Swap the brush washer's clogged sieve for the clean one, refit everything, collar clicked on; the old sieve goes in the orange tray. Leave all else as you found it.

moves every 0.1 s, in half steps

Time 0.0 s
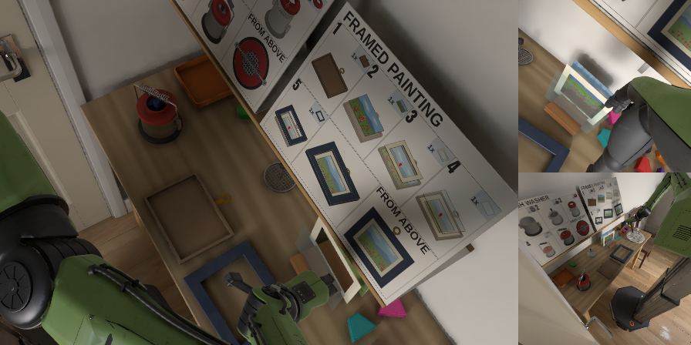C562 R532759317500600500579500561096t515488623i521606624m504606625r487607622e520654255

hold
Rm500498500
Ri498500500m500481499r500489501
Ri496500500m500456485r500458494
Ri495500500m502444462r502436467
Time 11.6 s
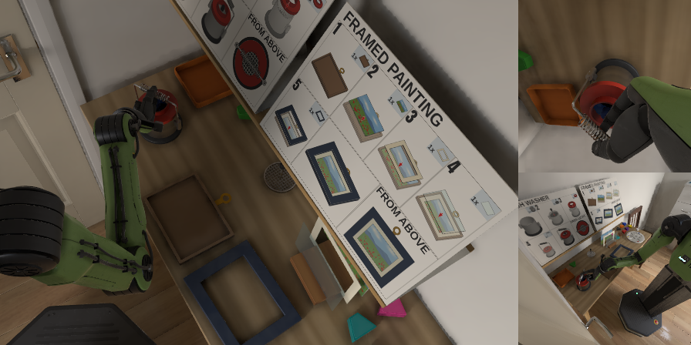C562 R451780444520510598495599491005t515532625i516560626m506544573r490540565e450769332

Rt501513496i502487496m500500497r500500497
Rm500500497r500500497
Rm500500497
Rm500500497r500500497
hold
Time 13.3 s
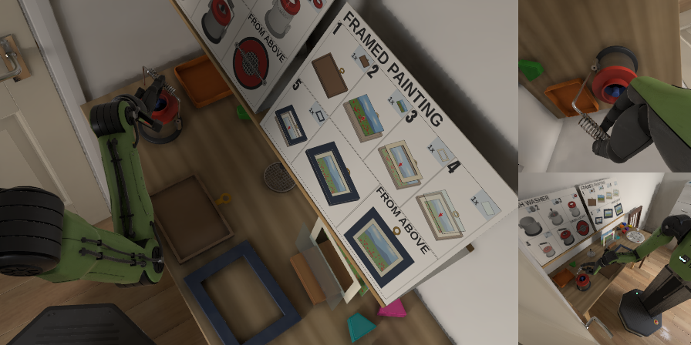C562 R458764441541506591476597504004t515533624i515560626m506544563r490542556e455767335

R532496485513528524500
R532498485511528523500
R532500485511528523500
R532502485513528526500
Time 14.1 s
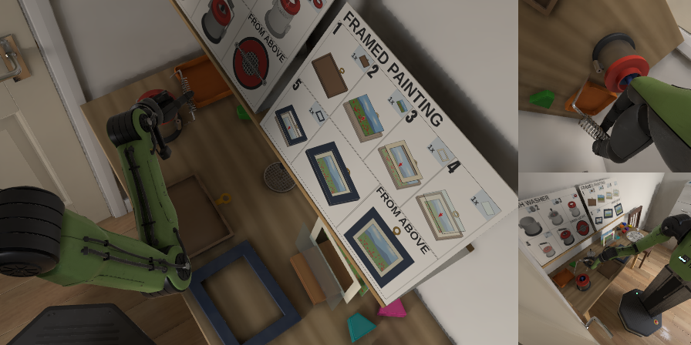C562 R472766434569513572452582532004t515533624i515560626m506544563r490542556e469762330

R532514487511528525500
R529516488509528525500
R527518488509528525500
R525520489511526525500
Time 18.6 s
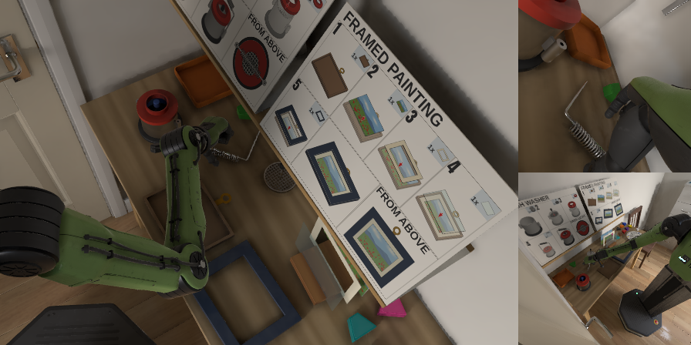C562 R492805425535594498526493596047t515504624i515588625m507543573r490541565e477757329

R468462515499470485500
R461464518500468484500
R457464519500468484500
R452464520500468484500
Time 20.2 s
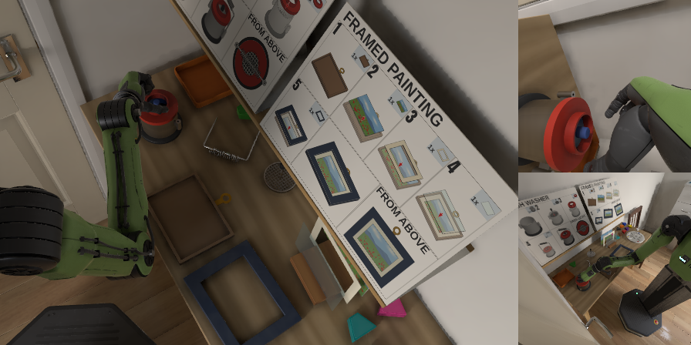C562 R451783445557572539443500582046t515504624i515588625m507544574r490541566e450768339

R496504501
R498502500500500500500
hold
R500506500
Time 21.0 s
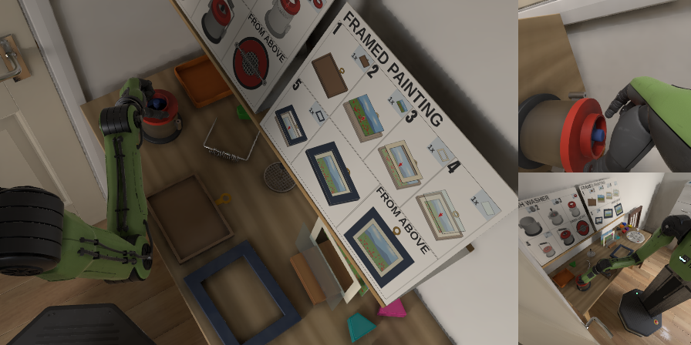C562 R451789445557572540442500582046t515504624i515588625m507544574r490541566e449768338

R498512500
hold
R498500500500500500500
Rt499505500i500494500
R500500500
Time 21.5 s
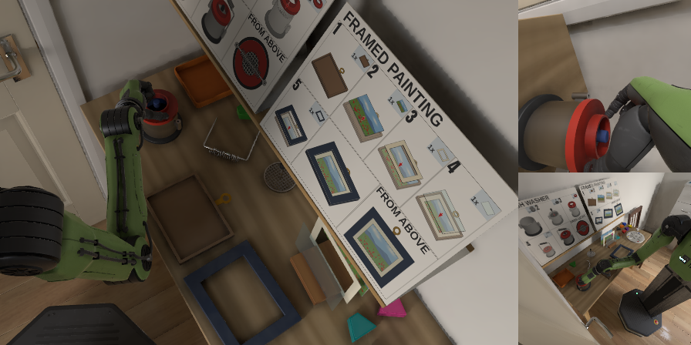C562 R451790445557572540442500582043t515507624i515586625m507544574r490541566e449769337

Rt500505500i500494500
Rt500504500i500495500
Rt500504500i500495500
Rt500504500i500499500
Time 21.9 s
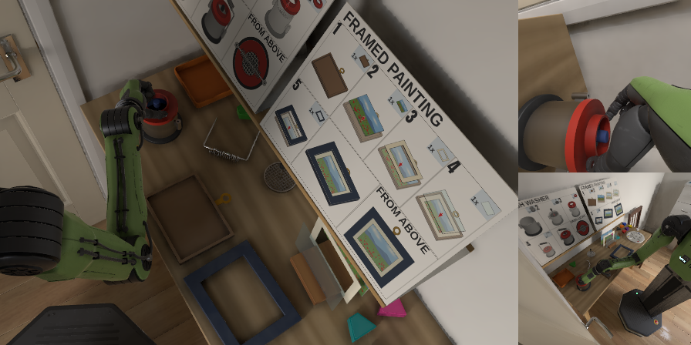C562 R451790445557572540442500582036t515512624i515582625m507544574r490541566e449769337

Rt500504500
Rt501502500i501496500
Rt501510499i501486499m500500498r500500498
Rt501519498i502478497m500500497r500500497
Rt501522497i502476496
Rt502524496i503475495m500500497r500500497
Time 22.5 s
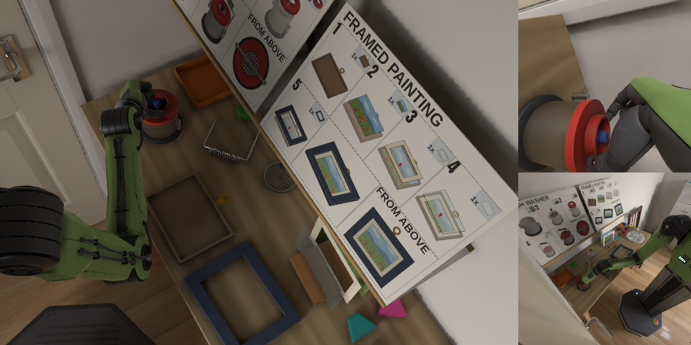C562 R451790445557572540442500582033t515513624i515580625m507544572r490541564e449769337

Ri502475495m500500497r500500497
Rm500500497
Rm500500497r500500497
R500498500
R500492500m500500497r500501497
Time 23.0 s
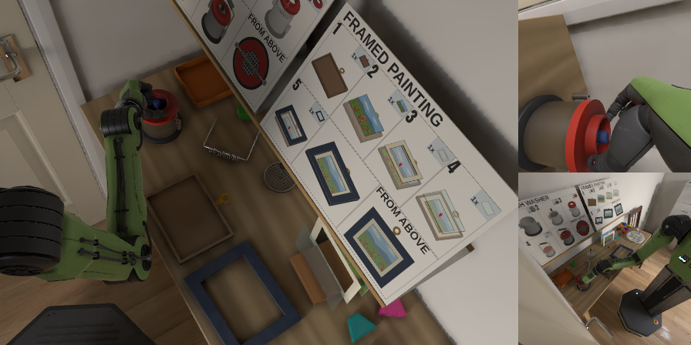C562 R451790445557572540442500581033t514514624i514580625m507544567r490541559e448769337

R502482500
R502468500500502500500m500500497r500501498
R499456498
R494450501500502500500m500501498r500501498
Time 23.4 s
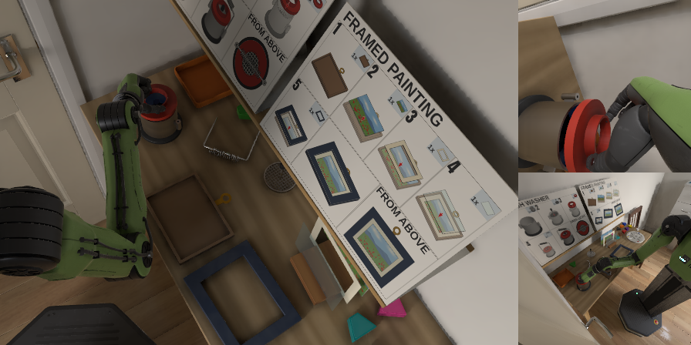C562 R450783445557572539443500582033t515513625i514580625m507544564r490542557e449768339

R482450506500498500500
R458460513500492500500
R433478515500486500500
R415502519500480500500
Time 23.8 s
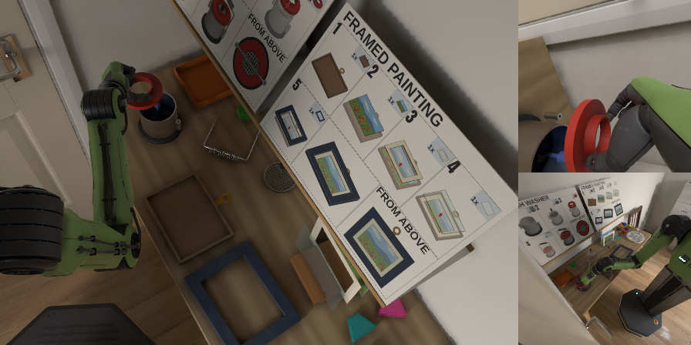C562 R442776447555572543438500579034t515513625i514580625m507545563r490543556e442768343

R411526520500478500500
R415548519500478500500
R426566518500482500500
R440582513500486500500
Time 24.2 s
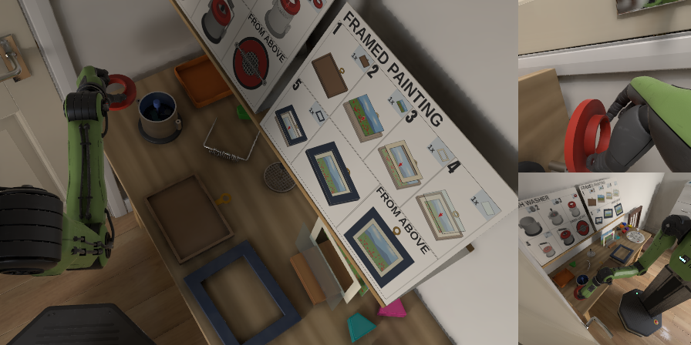C562 R423788452547572551427500568034t515513625i514580625m507545563r490543556e428769344

R453592508502490500500t500524495m500500499r500501500
R468596505
R483586502
R492564500
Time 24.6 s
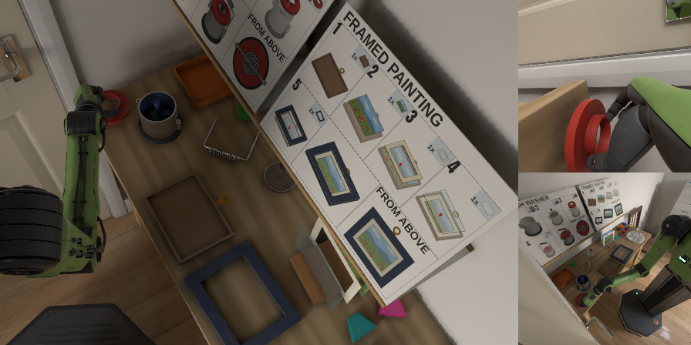C562 R418805453545572553424500565033t515514624i514580625m507545562r490543556e424770342

R494538499500500500500t500514498i502485498
R496516499t500502500i500497500
Rt500499500i500501500
Rt500498500i500503500
Rt500497500i500504500
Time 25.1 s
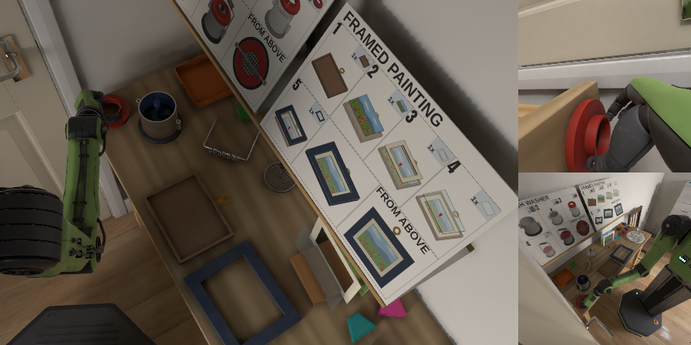C562 R418810453545572553424500565037t515511624i514582625m507545562r490543556e423770342

Rt500494500i500506500m500500502r500499501
Rt500495500i500504500m500499506r500499505
Ri501502500m500498507r500499505
Rt501500500m500499507r500499505
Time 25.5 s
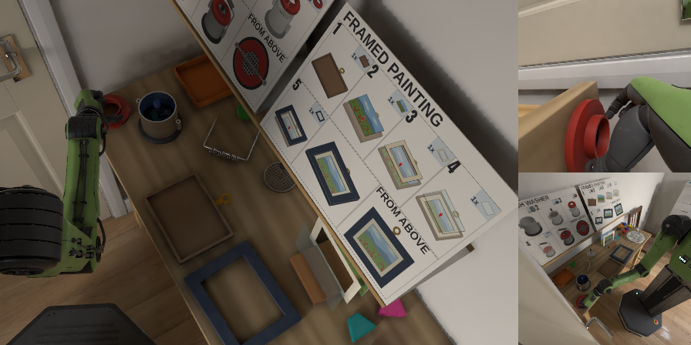C562 R418810453545572553424500565044t515506624i514587625m507543567r490542560e423770342

Rm500500506r500499505
Rt500501500r500499504
Rr500499504
Rm500500501r500499502
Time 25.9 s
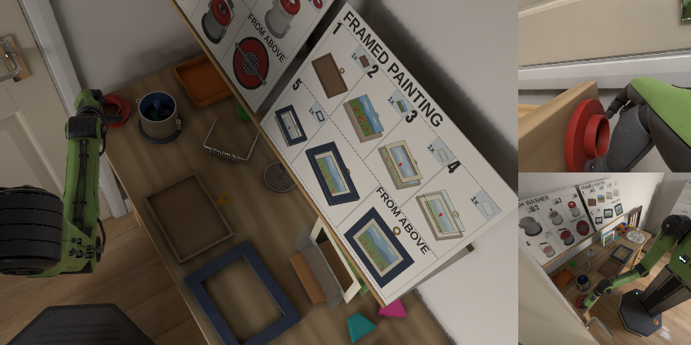C562 R418810453545572553424500565043t515507624i515587625m507543573r490541565e423770342

R500492500t500498500i500502500
R500472500
R506448499498502501500t500507500i500493500
R517422496497506503500t500512500i500488500
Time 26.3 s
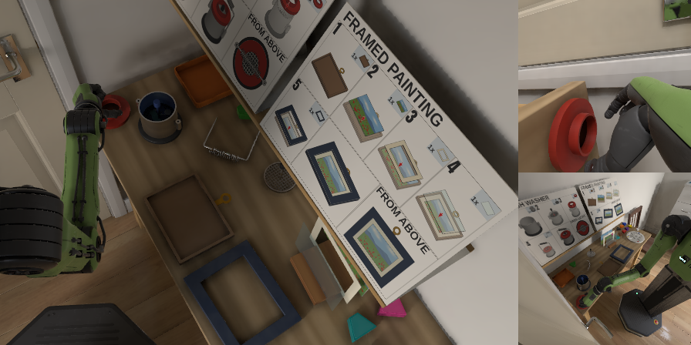C562 R418802453545573552425500566040t515509624i515584625m507543574r490540566e424770342

R532408493497510503500t500512500i500488500
R552410489495514505500t500510500i500488500
R571420486495520505500t500509500i500495500
R584436483495526505500t500508500i500495500
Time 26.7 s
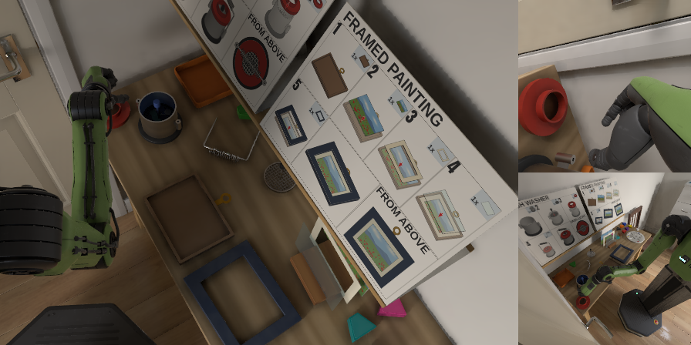C562 R428786451548575545432499573022t515520624i515572625m507543574r490540566e431769344

R593452480495528505500t500499500i500497500
R595474481497530503500t501505499i501489498m500500499r500500499
R584494483497526503500t500499500i500499500m500500501r500500501
R558516487497518503500t501509498i501493498m500500499r500500499
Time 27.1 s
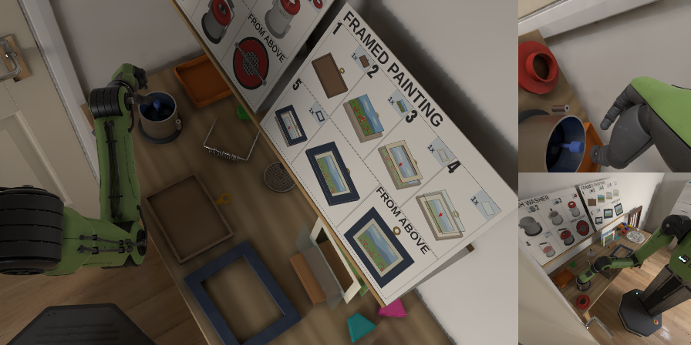C562 R448780446553578532449499586015t515525624i516566625m507543574r490540566e446767345

R532522493498510501500t499500501i499503501m499500501r500500501
R515514497t500503500i500497500r500500499
Rt499498501i499503501r500500501
R500500500t500499500
hold
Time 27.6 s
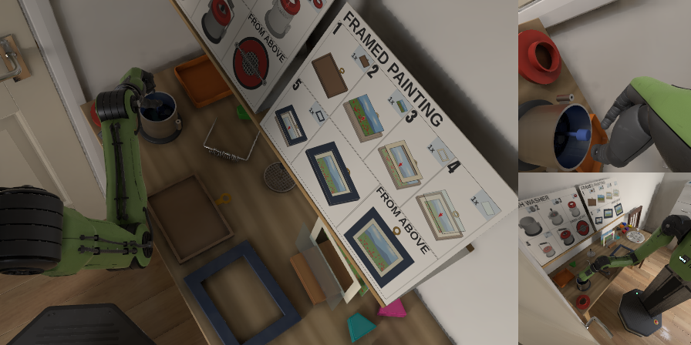C562 R451783445554579530452500588014t515526624i515567625m506543574r490540566e449767343

hold
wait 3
R498514500
R498528500500498500500
R500532500
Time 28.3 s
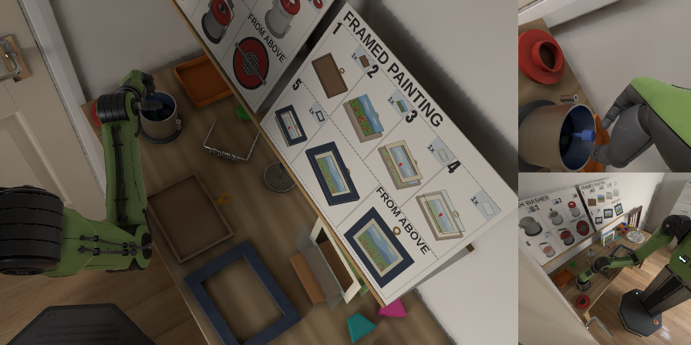C562 R451786445554579530451500587014t515526624i515567625m506543574r490540566e448767342

R500528500500498500500
R498518500
R498508500
hold
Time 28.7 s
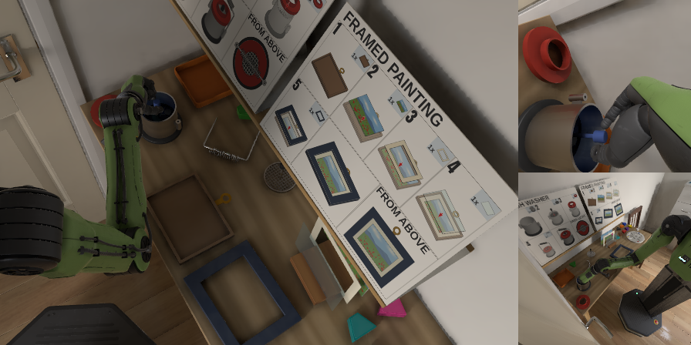C562 R451790445553579530450500587014t515526624i515567625m506543574r490540566e448768341

Rt500504500i500496500
Rt500505500
Rt500505500i500495500
Rt500504500i500495500
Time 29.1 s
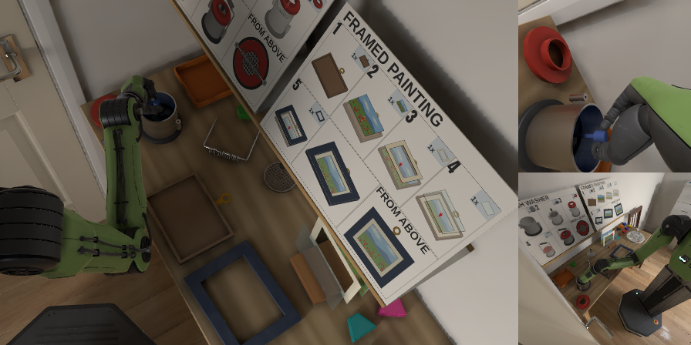C562 R451790445553579530450500587008t515530624i515564625m506543574r490540566e448768341

Rt500504500i500495500
Rt500504500i501495500
Rt500504500i500498500
Rt500503499i501496499r500500499
Rt500507498i501491497m500500498r500500497
Rt501511496i502488495m501500497
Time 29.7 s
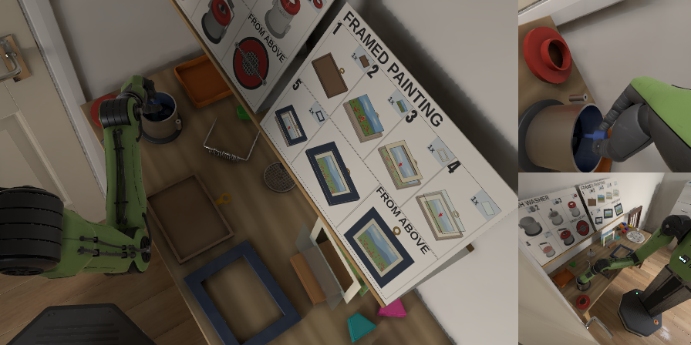C562 R451790445553579530450500587004t515533625i516560626m506543574r490540566e448768341

Ri502489496r500500497
Rt501512496i502488496m500500497r500500497
Rm500500497
Rm500500497r500500497
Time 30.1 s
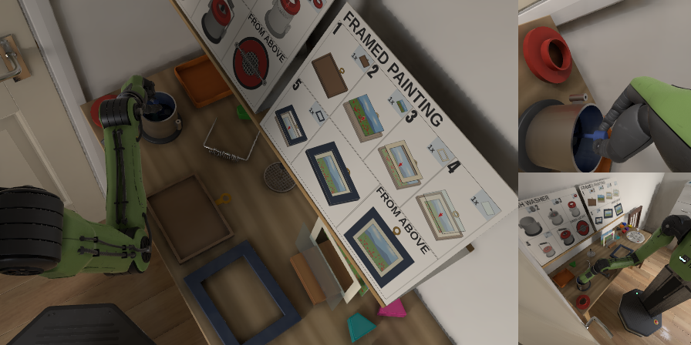C562 R451790445553579530450500587003t515533624i516559625m506543570r490540561e448768341

hold
R500496500m500500497r500501497
R500478500
R500456500500502500500
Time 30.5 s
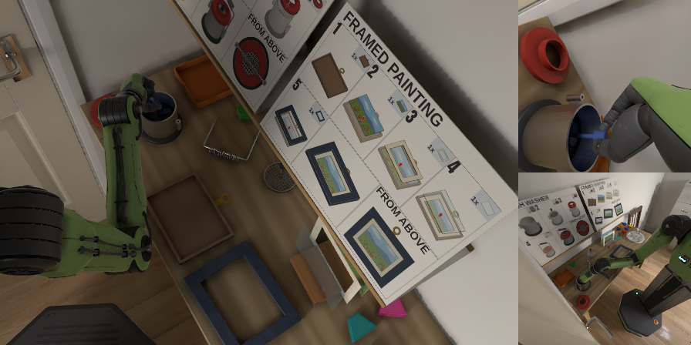C562 R451788445553579530451500587003t515533624i516559625m507544567r490541558e448768342

R500440500500504500500m500500497r500501498
R500434502500504500500
R503432505500506500500
R508436510500506500500m500501498r500501499
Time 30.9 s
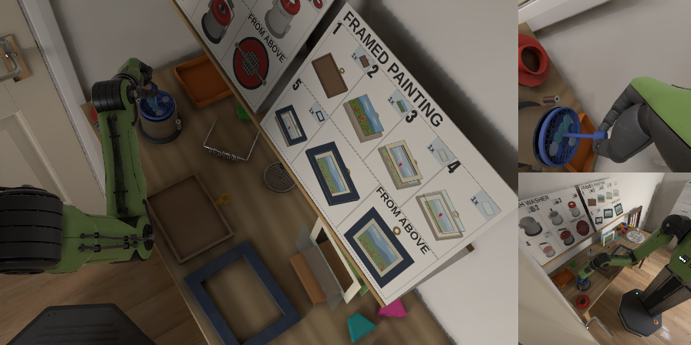C562 R451775446554579529453500588003t515533624i516559625m507544564r490542557e449766347

R519452525500508500500
R530468540500510500500
R546494560500512500500
R557514575500512500500
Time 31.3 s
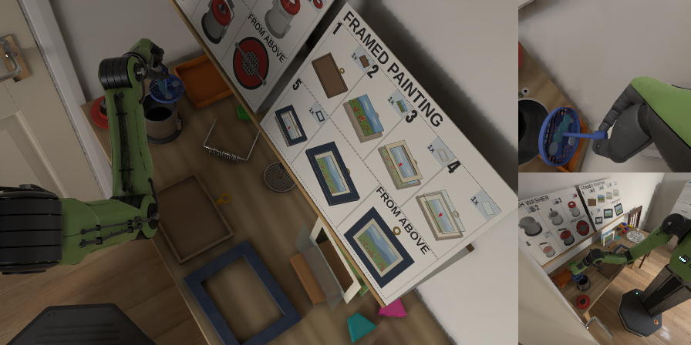C562 R459769456556579524461500592003t515533624i516559625m507545563r490543556e451761357

R562530580500510500500
R560540578500508500500
R557548575500506500500
R555554572502504499500
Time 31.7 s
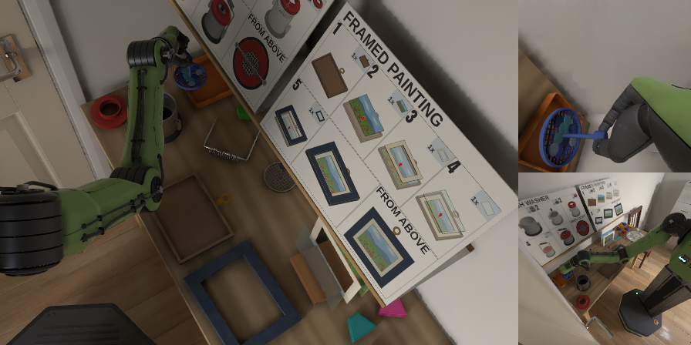C562 R470776470557579520466501594003t515533624i516559625m507545563r490543556e452753368

R551562565502502499500
R543568555
R526566537
R512560517502498500500
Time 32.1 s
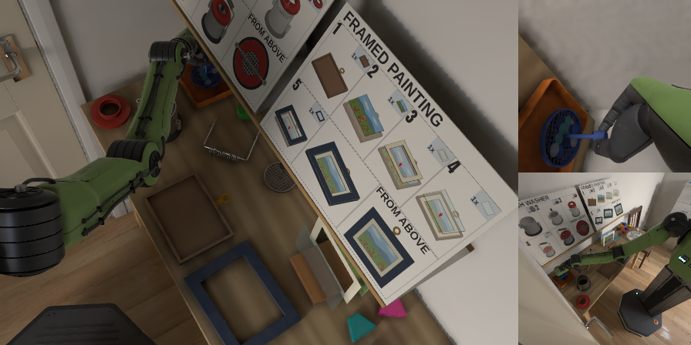C562 R479791483558579520467501594003t515533624i516559625m507545563r490543556e452745378

R503546505
R498530500t501509498i501491498
R498514501t500503499i500497499
R498504501500498500500t500499500i500501500
